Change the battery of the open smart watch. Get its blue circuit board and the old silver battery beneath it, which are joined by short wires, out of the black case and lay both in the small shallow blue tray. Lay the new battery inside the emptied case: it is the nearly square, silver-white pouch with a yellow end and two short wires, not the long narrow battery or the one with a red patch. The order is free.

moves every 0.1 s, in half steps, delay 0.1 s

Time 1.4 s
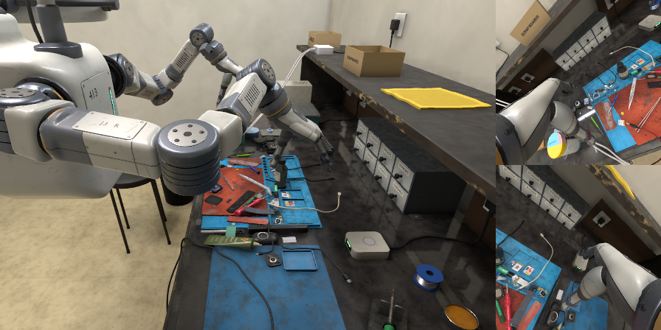C528 R528579407500600500600500502096t515488623i521606624m504606625r487607622l472604602e478544344 L491567493501600501400501499096t515512623i521394624m504394625r487393622l472396602e421564514

hold
Lm500502500
Li498500500m500519499r500511501l500502501
Li496500500m500544485r500542494l502524507
Li495500500m501555462r502564467l506554496
Lm502542456r503552448l507561468
Li498500500m502518468r502524456l504538454
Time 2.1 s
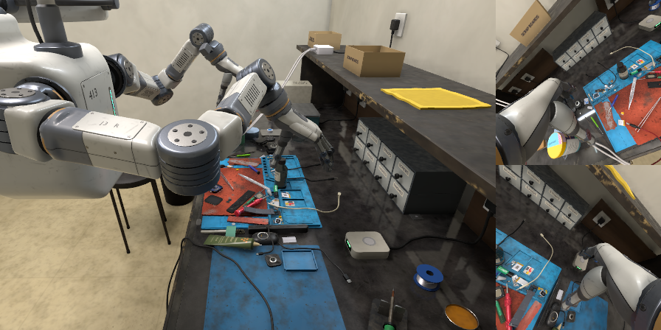C528 R528579407500600500600500502096t515488623i521606624m504606625r487607622l472604602e478544344 L491567493501600501400501499076t515512623i517395624m505447600r488449603l476436606e421564514

Ll502512463
Lm501501494r500500495l500500483
Lt500499500i500501500m500500496r500499495l501500494
R498500486 L502508490t500489501i500511501e496496502
R495498466 L505520474500496500500t500486501i500512501e490488506
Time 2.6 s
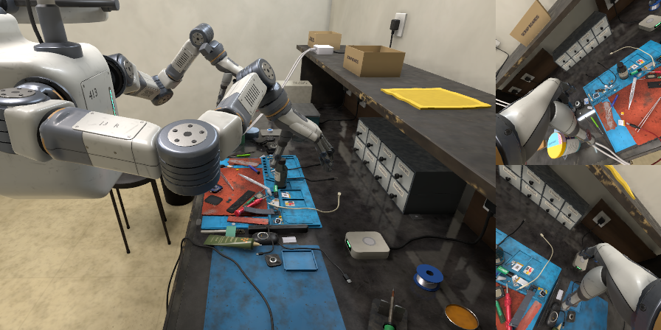C528 R528579406500600500600500502096t515488623i521606624m504606625r487607622l472604602e478544343 L491567492501600500400501499067t515509624i516398625m506456575r490460567l479461560e421564514

R492498444 L509536452500494500500t500485501i500515501r500500499e494486506
R490498426 L514550434500492500500t500488500i500507500
R488498418 L514558424500492500500t500494500i500506500
R486496416 L514560422498492500500
R488496416 L508558424500488502500t500491500i500510500m500500498r500500499l500500499
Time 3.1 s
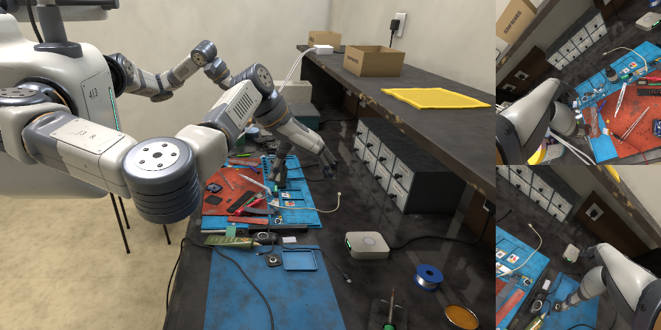C528 R525578387500600500600500502096t515488623i521606624m504606625r487607622l472604602e471544325 L494581475500600500400500492043t515493624i516413625m506456575r490460566l479461559e425564514

R488498416 L500552428504482504500t500498500i500502500m500500499l500499500
R488498416500500500500 L492542440508476504500t500491500i500508500m500500499l500500499
R488496416 L481532453512472506500t500503500i500497500m500500501r500500501l500500501e559526460
R488496424 L477520465512474506500e555496475
R490498438 L481512475510478506500e548466495
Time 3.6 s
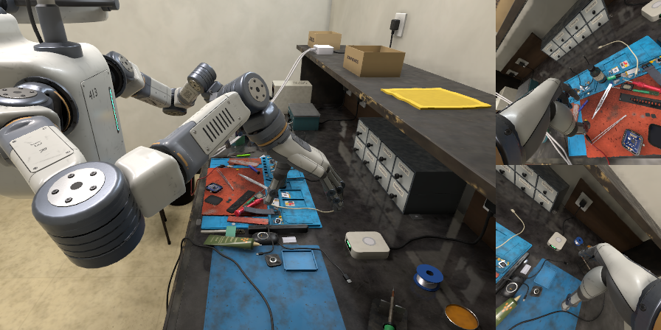C528 R522578364500600500600500502096t515488623i521606624m504606625r487607622l472604602e457544309 L491591461495600507405498470037t515489624i516417625m506456574r490460566l479461559e440571504

R493498448 L483512482508482506500e546438507
R493498450 L480512483508482506500r500500499e550420507
R491498448 L480512485508480506500e552414501
R491498446 L480512485508478506500e552418489
R493498446 L478514483510478506500e555424475
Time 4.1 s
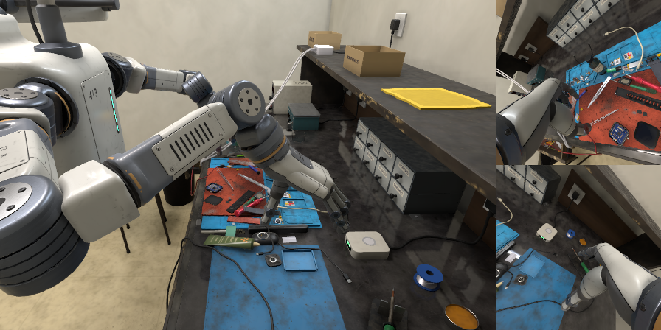C528 R519577350500600500600500502096t515488623i521606624m504606625r487607622l472604602e447543302 L486594456488598513412496453040t515491624i516416625m506456574r490460566l478461560e454551504

R493498446 L475516479512474506500e563422454
R493498454 L473516477514470508500e564434442
R497498476 L473516477514468508500e558450434
Re496496498 L473516477514468506500e548464431
R500502500 L475516477512470506500e538480435
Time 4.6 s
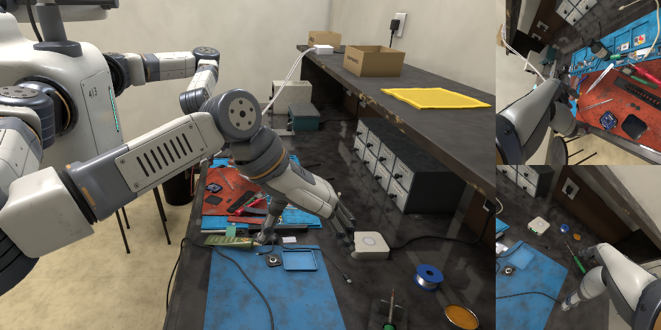C528 R518577341500600500600500502096t515488623i521606624m504606625r487607622l472604602e441541299 L478598450478595520428498431040t515491624i516416625m506456574r490460566l478461560e469536488

L477514479512474506500e529492447
L480510483508480504500e519498461
L486506490506486504500e513496472
L494504494
hold
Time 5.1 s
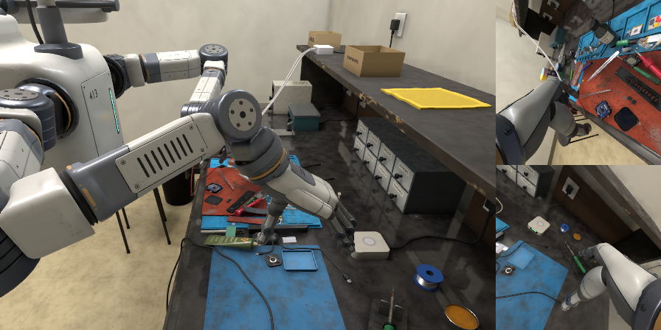C528 R518577341500600500600500502096t515488623i521606624m504606625r487607622l472604602e441541299 L474600447470593523440501420040t515491624i516416625m506456574r490460566l478461560e474534478

hold
hold
L500506500502500504500
L500514500508500510500e506498484
L502522498514500516500e513490464
L506526496515500520500e515490452
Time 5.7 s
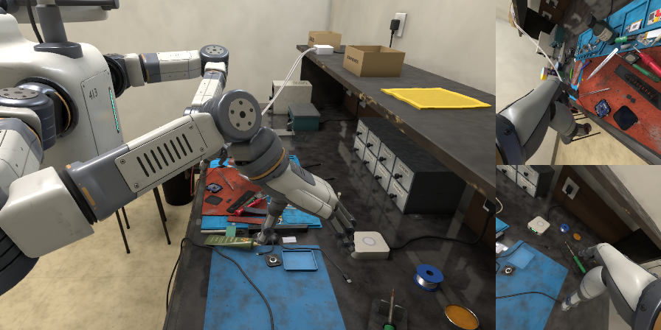C528 R518577341500600500600500502096t515488623i521606624m504606625r487607622l472604602e441541299 L473603447465590526440500420040t515491624i516416625m506456574r490460566l478461560e476534474

Re498502498 L506528498517502524500e515498450
L504530498517502524500e511508452
L504526498515500520500e509506454
L504520498512500516500e507510460
L502518500510500512500
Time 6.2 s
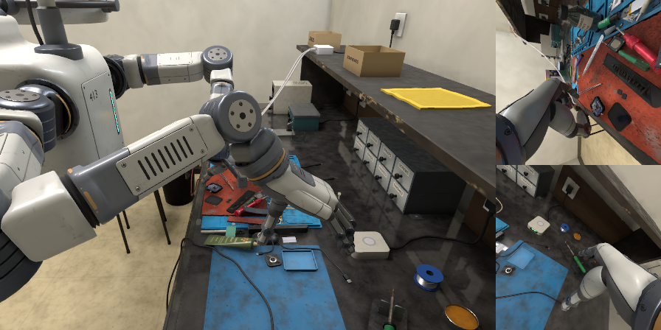C528 R518577341500600500600500502096t515488623i521606624m504606625r487607622l472604602e441541299 L474609446448576539440500420040t515491624i516416625m506456574r490460566l478461560e479535462

L502516500508502508500
L500506498504502504500
L500500500
hold
hold
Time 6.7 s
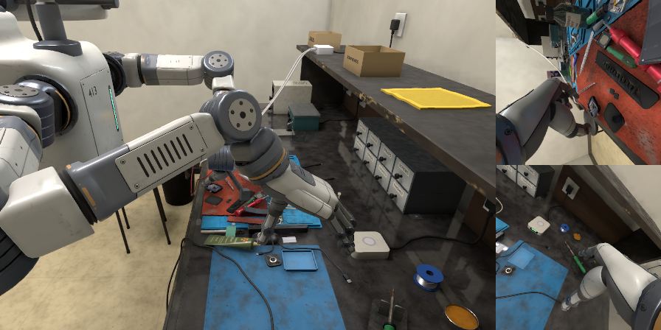C528 R518577341500600500600500502096t515488623i521606624m504606625r487607622l472604602e441541299 L474612446444571543439500421040t515491624i516416625m506456574r490460566l478461560e479537460

L500500500
L500504500
L500510500
L500512500
L500512500
L500512500
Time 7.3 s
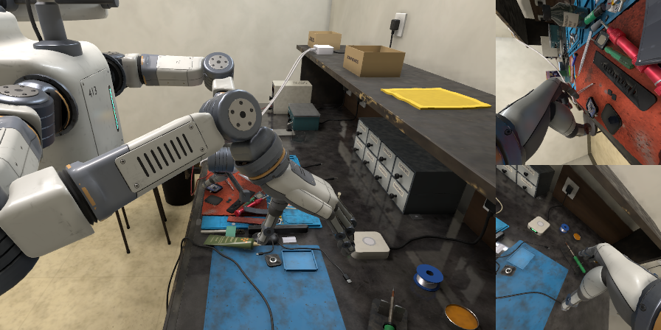C528 R518577341500600500600500502096t515488623i521606624m504606625r487607622l472604602e441541299 L474613446444571543439500421040t515491624i516416625m506456574r490460566l478461560e479538459

L500512500
L500512500
L500510500
L500510500
L500512500
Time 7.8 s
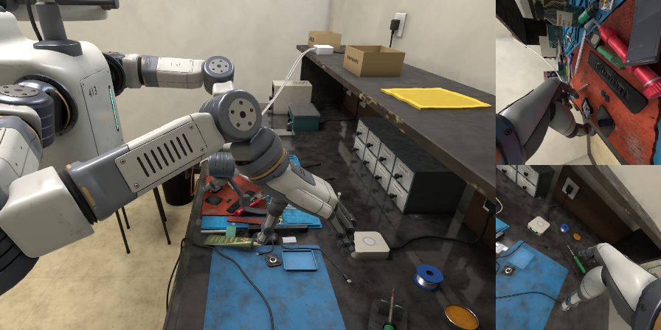C528 R518577341500600500600500502096t515488623i521606624m504606625r487607622l472604602e441541299 L474617446444571543439500421040t515491624i516416625m506456574r490460566l478461560e479541459

L500512500
L500512500
L500510500
L500500500
hold
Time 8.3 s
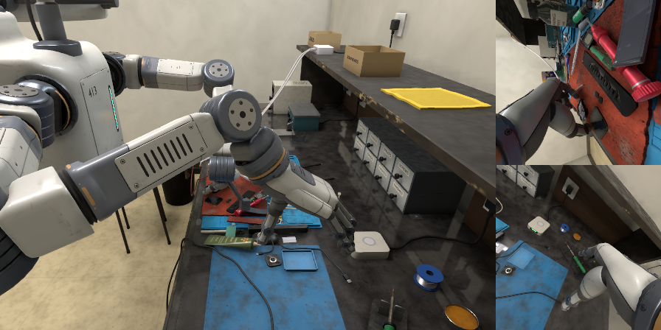C528 R518577341500600500600500502096t515488623i521606624m504606625r487607622l472604602e441541299 L474619446444571543439500421040t515491624i515416625m506456574r490460566l478461560e479543458

hold
hold
hold
Li499500500
hold
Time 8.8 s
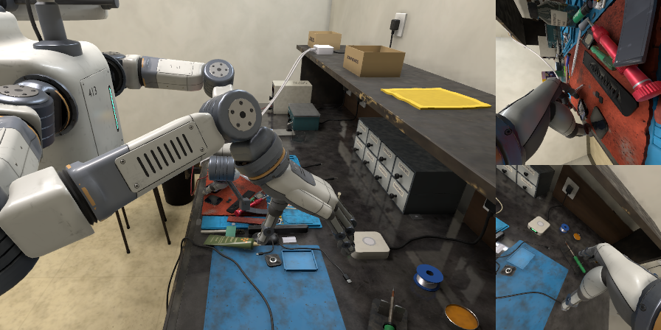C528 R518577341500600500600500502096t515488623i521606624m504606625r487607622l472604602e441541299 L474619446444571543439500421040t515491624i515416625m506456574r490460566l478461560e479542458

hold
L500498498t500492500i500509500
L500498496t500488500i501512500
L502498496t500489500i501512500
Lt500503500i500512500
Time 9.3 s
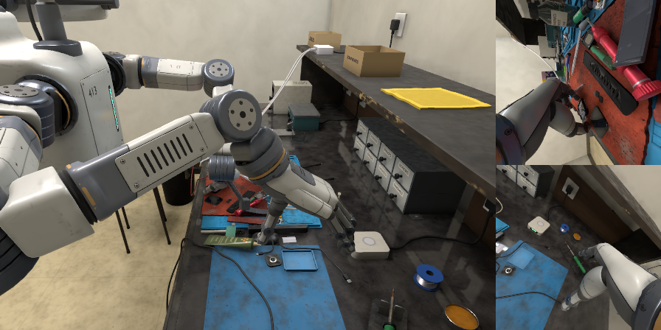C528 R518577341500600500600500502096t515488623i521606624m504606625r487607622l472604602e441541299 L474619446444571543439500421028t515483624i515425625m506456574r490460566l478461560e479542458

Lt500501500i500502500
Lt501495499i501505499m500500498r500500499l500500498
Lt501484498i501510497m500500497r500500497l501500497
hold
Li501512497m500500497r500500497l501499497
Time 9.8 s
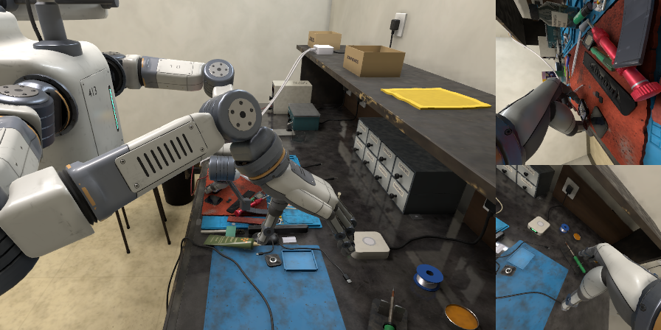C528 R518577341500600500600500502096t515488623i521606624m504606625r487607622l472604602e441541299 L474619446444571543439500421023t515481624i515431625m506456572r490460564l479461558e479542458

Lt501487498i502513497m500500497r500500497
Lm500500497l501499498
Lm500500497r500500497l500500498
Lm500500497l500500498
Lt500486497i501513497m500500497r500499497l500500498
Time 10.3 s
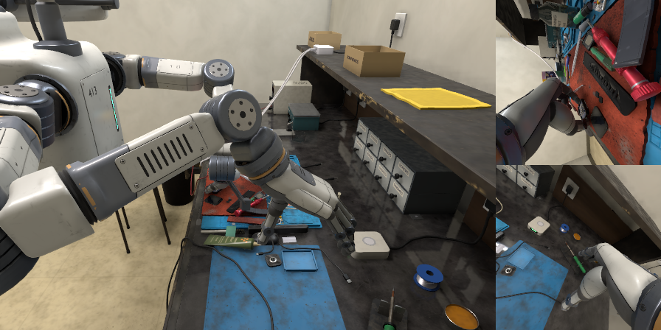C528 R518577341500600500600500502096t515488623i521606624m504606625r487607622l472604602e441541299 L474619446444571543439500421023t515481624i516431625m506456568r490460560l479460554e479542458

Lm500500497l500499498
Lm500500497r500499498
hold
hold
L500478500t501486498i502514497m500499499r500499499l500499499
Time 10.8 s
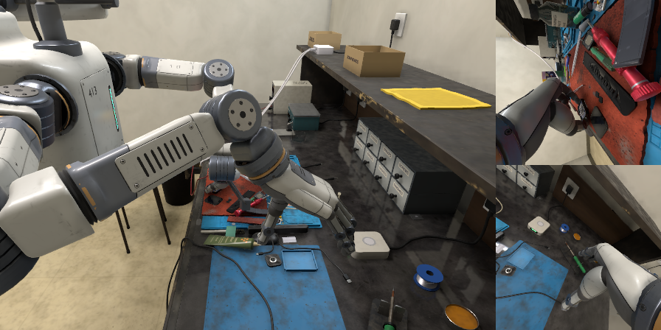C528 R518577341500600500600500502096t515488623i521606624m504606625r487607622l472604602e441541299 L474619446444571543439500421022t514480624i515431625m506456563r490459557l478459552e479542458

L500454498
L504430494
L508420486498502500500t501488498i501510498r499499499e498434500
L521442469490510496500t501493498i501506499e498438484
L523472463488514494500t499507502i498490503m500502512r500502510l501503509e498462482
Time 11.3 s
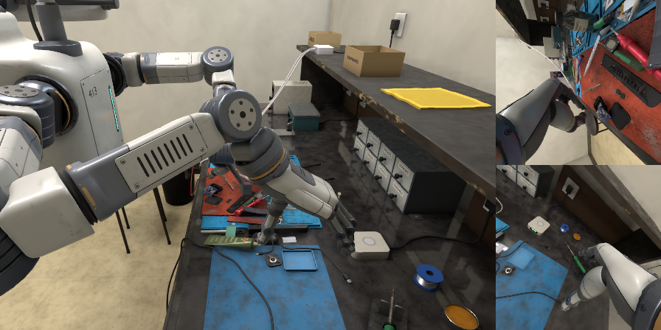C528 R518577341500600500600500502096t515488623i521606624m504606625r487607622l472604602e441541299 L476603444446572543438499422000t516465622i517445622m506455563r490458556l478458551e479529458

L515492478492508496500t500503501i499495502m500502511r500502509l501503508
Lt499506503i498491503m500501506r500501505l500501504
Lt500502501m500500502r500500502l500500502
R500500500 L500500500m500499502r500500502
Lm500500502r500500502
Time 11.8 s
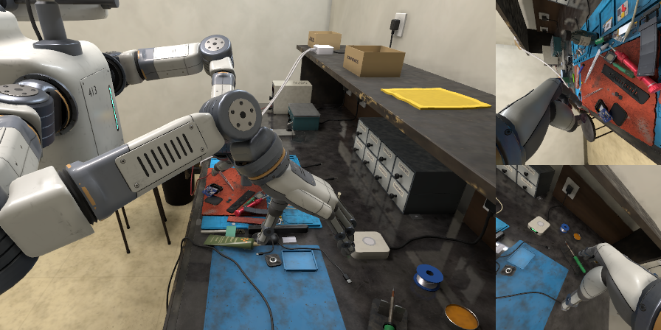C528 R518577341500600500600500502096t515488623i521606624m504606625r487607622l472604602e441541299 L479601439450576542434497425008t515470624i515437625m507457572r490460564l478461558e479527457

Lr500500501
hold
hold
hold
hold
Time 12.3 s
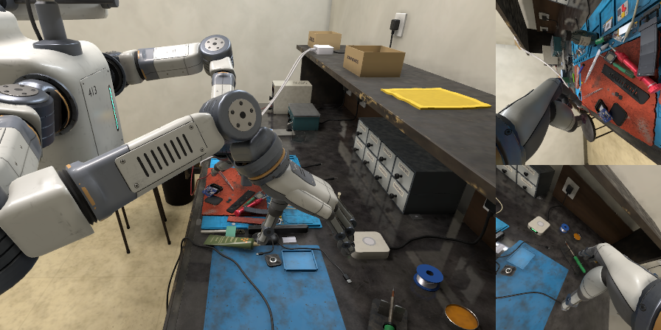C528 R518577341500600500600500502096t515488623i521606624m504606625r487607622l472604602e441541299 L479601439450576542434497425009t515471624i515436626m507457574r490460566l479461559e479528457

L494504500500504494500t500509500i500491499
L488508500500506486500t500511500i500489499
L482512500501510478500t500509500i500491500
L478516501501512474500
L474518501503512470500
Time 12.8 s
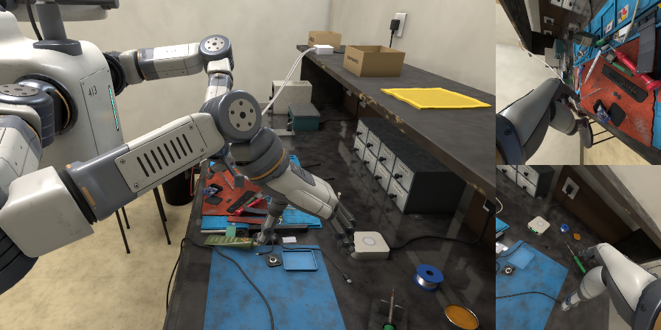C528 R518577341500600500600500502096t515488623i521606624m504606625r487607622l472604602e441541299 L476604440462581544430506429024t515480624i515426625m507457574r490460566l479461559e479528455

L474518501503512470500
L476516499501514472500
L478516499501512476500e503522478
L484516500500508482500e502532488
L492516500500504490500e500534494
